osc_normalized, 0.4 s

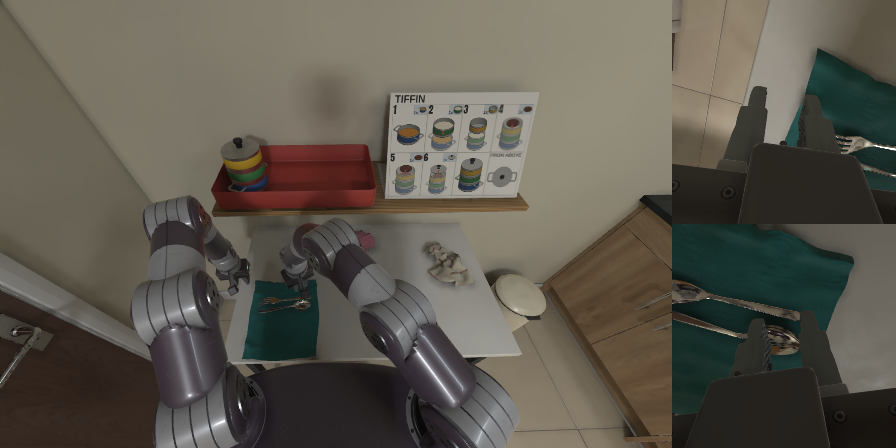R 455 130 85, 11 4 -99, 53 -85 2, 26. L 475 342 79, 13 2 -99, 15 -99 0, 28. Base. Head 0 48. Camera 22 2 891, 67 0 -74, 0 -100 0

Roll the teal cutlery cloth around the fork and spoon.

[0.089, -0.125, -0.018, 0.039, -0.053, -0.412, 0.38, 0.002, -0.141, -0.023, 0.002, -0.034, -0.106, 0.40, 0.000, 0.000, 0.000, 0.000, 0.000]
